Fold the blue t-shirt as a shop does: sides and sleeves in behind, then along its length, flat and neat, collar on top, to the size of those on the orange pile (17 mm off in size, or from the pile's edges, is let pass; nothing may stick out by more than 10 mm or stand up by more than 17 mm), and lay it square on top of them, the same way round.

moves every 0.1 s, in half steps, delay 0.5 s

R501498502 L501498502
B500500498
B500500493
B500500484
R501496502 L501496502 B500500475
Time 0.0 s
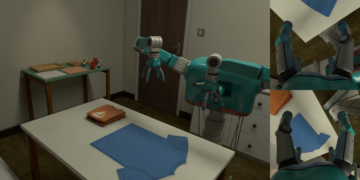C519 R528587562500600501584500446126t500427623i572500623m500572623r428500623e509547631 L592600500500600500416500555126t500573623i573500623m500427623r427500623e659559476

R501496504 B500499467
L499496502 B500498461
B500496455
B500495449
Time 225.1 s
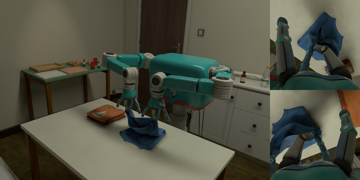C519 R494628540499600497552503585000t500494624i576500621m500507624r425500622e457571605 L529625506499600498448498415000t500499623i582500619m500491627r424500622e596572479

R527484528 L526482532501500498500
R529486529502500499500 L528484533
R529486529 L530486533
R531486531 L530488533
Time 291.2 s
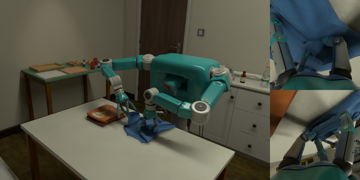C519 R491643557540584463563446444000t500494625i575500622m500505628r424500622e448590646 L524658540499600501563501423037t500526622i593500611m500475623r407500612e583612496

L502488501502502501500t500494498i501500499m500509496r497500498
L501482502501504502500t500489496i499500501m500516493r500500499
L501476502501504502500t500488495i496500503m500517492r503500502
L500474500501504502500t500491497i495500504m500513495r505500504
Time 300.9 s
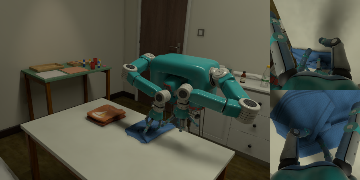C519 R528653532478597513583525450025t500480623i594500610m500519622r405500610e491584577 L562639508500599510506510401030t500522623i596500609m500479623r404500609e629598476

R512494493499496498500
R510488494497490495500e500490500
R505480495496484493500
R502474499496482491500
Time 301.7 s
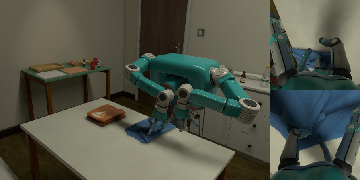C519 R534652528481598510587521455024t500481623i596500609m500519623r404500609e495584575 L562639508499599510506510401030t500522623i596500609m500479623r404500609e629598476

R495478505500474494500
R490482507499474496500
R482482512499474496500
R477482516502472494500
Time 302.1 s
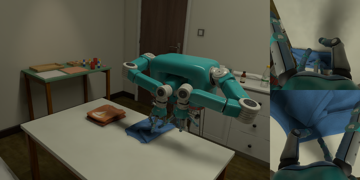C519 R534646527488599505594513467024t500481623i596500609m500519623r404500609e491581577 L562640508499599510506510401030t500522623i596500609m500479623r404500609e629598476

R472484517502472494500
R467486520499474496500
R464486523499474496500
R462486525502474494500
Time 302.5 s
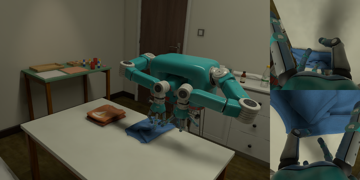C519 R533642527492600501599508485024t500481623i596500609m500519623r404500609e486579579 L562639508499599510506510401030t500522623i596500609m500479623r404500609e629598476

R462488525502474494500
R477494516
R494498507500496500500
hold
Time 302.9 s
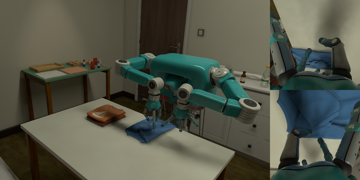C519 R526639531496600500600504506024t500481623i596500609m500519623r404500609e479578584 L562640508499599510506510401030t500522623i596500609m500479623r404500609e629598476

hold
R511502505500486500500
R522510510500474500500
R525514513500470500500e508502492
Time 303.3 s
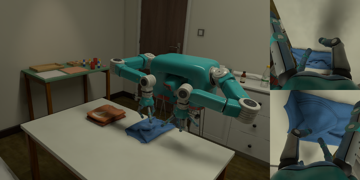C519 R519637535500600500597500523024t500481623i596500609m500519623r404500609e471578590 L562639508500599510506510401030t500522623i596500609m500479623r404500609e629598476

R522514512500470500500
R522514510500468500500
R520516510500468500500
R518514509500470500500
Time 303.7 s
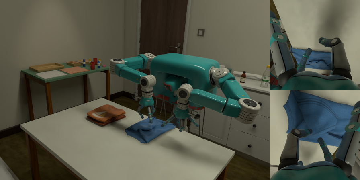C519 R520637535500600500596500527024t500481623i596500609m500519623r404500609e471578590 L562639508500599510506510401030t500522623i596500609m500479623r404500609e629598476

R516516509500470500500
R517518507500470500500
R515518506500470500500
R511518505500472500500
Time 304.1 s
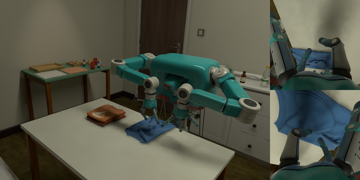C519 R525641538500600500587500549024t500481623i596500609m500519623r404500609e473579589 L562639508499599510506510401030t500522623i596500609m500479623r404500609e629598476

R511518505500472500500
R509520505500474500500
R509522505500474500500
R507522504500472500500
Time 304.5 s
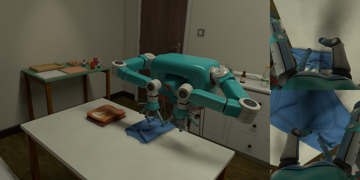C519 R528645539500600500573500568024t500481623i596500609m500519623r404500609e474582588 L562639508500599510506510401030t500522623i596500609m500479623r404500609e629598476

R506520502499474502500
R504512501499486502500
R502502501500496500500
R501498502
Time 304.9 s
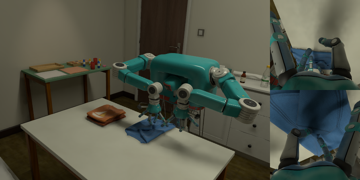C519 R531650540500600500557500582024t500481623i596500609m500519623r404500609e475585587 L562639508499599510506510401030t500522623i596500609m500479623r404500609e629598476

hold
hold
R500500500
R500504500
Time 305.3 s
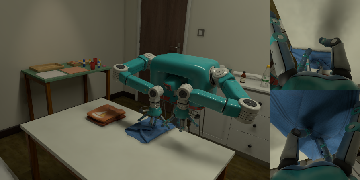C519 R532655540500600500542500591024t500481623i596500609m500519623r404500609e477587586 L562639508499599510506510401030t500522623i596500609m500479623r404500609e629598476

R502504501
R501504502
R501504502
R501504502
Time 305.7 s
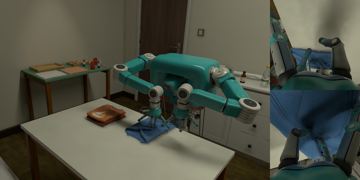C519 R532655540500600500542500591024t500481623i596500609m500519623r404500609e476587586 L562639508499599510506510401030t500522623i596500609m500479623r404500609e629598476

R502504501
hold
R501504502t500499501
hold
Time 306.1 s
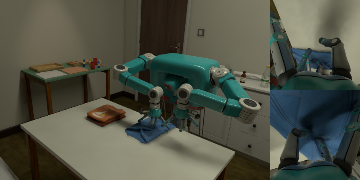C519 R532656540500600500542500591024t500482623i596500609m500519623r404500609e477588586 L562639508499599510506510401030t500522623i596500609m500479623r404500609e629598476

Rt500498501
R501504502
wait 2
R501490502t500488502m500508500 L498498499500502500500t500505500m500495500
R501478502t500487502 L494498498498504499500
R499474502t500487501 L488498497498506499500
R499472502m500503500 L484498498498506501500
R498476501t500501499 L480500497498508501500
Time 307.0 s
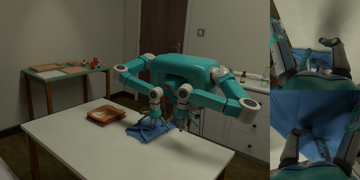C519 R532657540500600499542501591023t500482622i596500609m500519623r404500609e477588586 L562639508499599510506510401030t500522623i596500609m500479623r404500609e629598476

R494482500t500504499 L476500497498510499500
R484484500t500505499 L464502496496514499500
R471486500 L453506497496518501500
R458488501 L445508497496520501500
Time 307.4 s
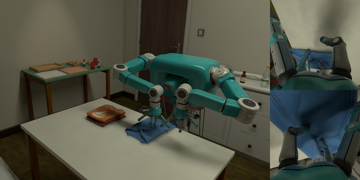C519 R532653541500600500542500591041t500471624i596500609m500526623r404500609e476586586 L561640508500600510503510401038t500526623i596500609m500475623r404500609e627598476

R451490499 L438508497496520501500
R449492496 L437510501496520501500
R449494496 L441512504495520503500
R453496497 L450512509497518503500
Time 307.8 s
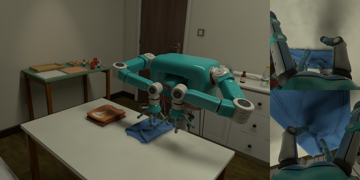C519 R530649540500600500542500591041t500472623i596500609m500526623r404500609e475584587 L554640507501600508495508400039t500527623i596500609m500474623r404500609e621599477

R455498498 L456512510498514501500
R457502498 L457510511498512501500
R457506498 L461512514498512501500
R459508497502500501500 L465514513498512501500
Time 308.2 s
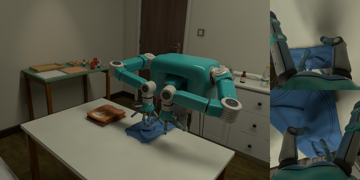C519 R521648540500600500542500591040t500473623i596500609m500526623r404500609e469583592 L543642506502600505481505402040t500527623i596500609m500474623r404500609e608599479

R465508499 L470514510495512503500
R477510500 L481514509498510501500
R487512501 L488514507498508501500
R494512500 L495516503
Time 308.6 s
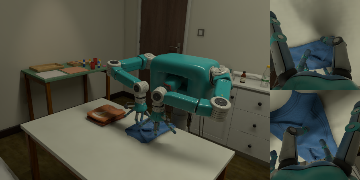C519 R509648539500600500542500591040t500473623i596500609m500526623r404500609e465583597 L530646508501600503468503405040t500527623i596500609m500474623r404500609e598600483

R496514499 L498516501
R500516500 L499516504
R499516502 L499514504
R499510502 L501508502
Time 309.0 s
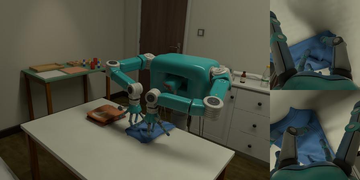C519 R501651538501600501542499591040t500473623i596500609m500526623r404500609e463584599 L524650511501600501460501409040t500527623i596500609m500474623r404500609e592601486

hold
hold
hold
hold
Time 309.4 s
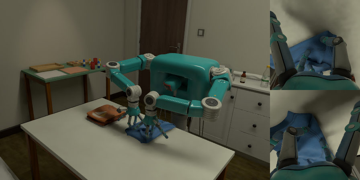C519 R500654538501600501542499591040t500473623i596500609m500526623r404500609e464586600 L522654511500600500458500409040t500527623i596500609m500474623r404500609e591603487

R502498501 L500500500
R502502501 L500502500
R501504502 L502504501
R501502502 L502502501
R502502501 L502502501
R502504501 L501504502
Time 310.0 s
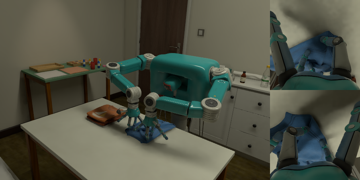C519 R500656538500600501542499591040t500473623i596500609m500526623r404500609e464587600 L522655511500600500458500409040t500527623i596500609m500474623r404500609e591603487

Rm500501500 L501504502
R500502500 L500504500
R497502497 L495504495
R492502492 L493504490m500499501
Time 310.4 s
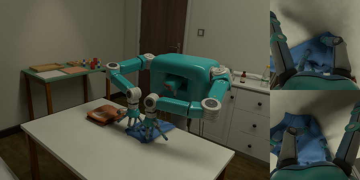C519 R500657538500600501542499591040t500473623i596500609m500526623r404500609e464588600 L522656511500600500458500409039t500527623i596500609m500474623r404500609e591604487

R487502486 L489504487
R486502484t500504499i499500501m500494499 L488502484
R484502483t500507498i495500504m500488497r503500503 L486502482500500500500t500502501
R482502483t500508497m500486495r506500505 L483502481t500503501
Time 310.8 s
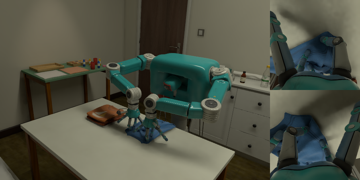C519 R500657538500600501542499591040t500473623i596500609m500527623r404500609e464588599 L522658511500600500458500409039t500526623i596500609m500474623r404500609e591604488

R481502480t500505498i495500504m500491497 L481502480
R479500478t500502500i495500504m500497500r505500504 L481502478
R479500478t500499502i495500504m500502502r505500504 L482502476m500501500
R479500478t500497502i494500504m500503502r503500502 L482502476
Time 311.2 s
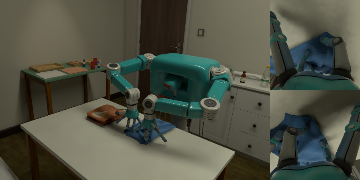C519 R498657536501600501542499591039t500474623i596500609m500527623r404500609e465588598 L520658509500600500458500409039t500525623i596500609m500473623r404500609e590604488

R477502477499500502500t500498502i498500502m500503502r501500500 L480502476t500503501
R478502475i500500499r497500498 L478502473
R476502475t500498502i503500498m500502502r494500496 L478502473m500502500
R476504475i504500497r493500495 L476502475
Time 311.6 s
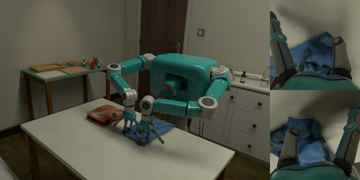C519 R495658532501600501542498591021t500482620i591500613m500516619r409500613e466589597 L517658505500600500458500409040t500526623i596500609m500472623r404500609e587603489

R475502477i505500497r495500496 L476502473
R477502477i504500497r497500497 L478504475
R478502475r498500498 L478502475
R478502475i502500498r498500498 L480502476
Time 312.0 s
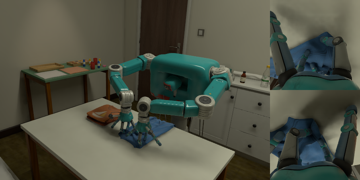C519 R490658526501600501542499591024t500481622i587500616m500519621r414500617e469590594 L512658499500600500458500409041t500526623i596500609m500473623r404500609e584601491

R477502477498500501500 L480504476
R479502478i502500498r496500497 L482502476
R479502480499500502500 L481502478
R483502481 L483502481
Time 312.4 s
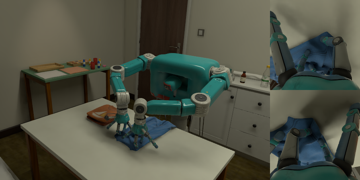C519 R485658521501600501542498591026t500481622i591500613m500520622r408500612e472590591 L507658494500600500458500409040t500527623i596500609m500473623r404500609e579600494

R484502483 L486502484
R484502483r498500498 L486502484
R487502486 L488502484
R489502489 L489504487
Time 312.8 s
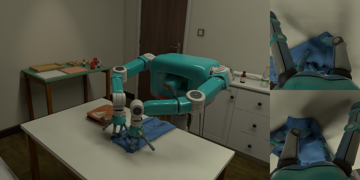C519 R480658516501600501542499591026t500480623i593500611m500520622r409500613e477591587 L502658489500600500458500409040t500527623i596500609m500474623r404500609e574598498

Lm500500501
R499502498 Lt500503500
hold
hold
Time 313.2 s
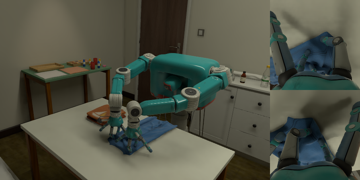C519 R477658512501600501542499591026t500480623i594500610m500520622r406500611e482591583 L499658485500600500458500409040t500527623i596500609m500474623r404500609e568596504

hold
R500490500 L500492500t500501501
R500480500499500502500 L500482500
R502474501 L502474501t500500501m500499500
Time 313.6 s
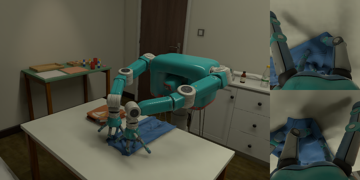C519 R475658510501600501542499591026t500480623i594500610m500520622r407500612e486592581 L498658483500600500458500409040t500527623i596500609m500474623r404500609e565595507

R503470503498500501500 L503470503t500498500m500500499
R505470504t500494500i502500498m500506500r497500497 L503472505
R505472505498504499500 L503474505
R508472515500512500500 L510474509500498500500
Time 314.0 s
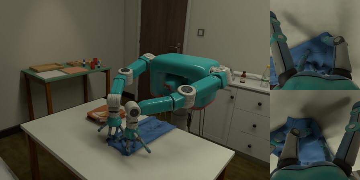C519 R475657510501600501542499591027t500480623i594500610m500521623r407500612e485591581 L497657483500600500458500409042t500529623i596500609m500474624r404500609e565594507

R514468531500520500500 L520472516500494500500
R523468550501524498500 L531472523500494500500
R528470564501524498500 L540472528500494500500
R534472572501524498500e442478559 L547474532
